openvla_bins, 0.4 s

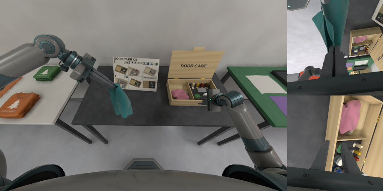R 408 37 737, 0 7 100, 0 -100 7, 30. L -160 -50 514, 65 48 59, 1 -79 62, 3. Base. Head 0 52. Camera 770, 0 -62 -79

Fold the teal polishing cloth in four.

127 127 130 128 128 128 61 126 127 130 128 128 128 7 127 127 128 128 128
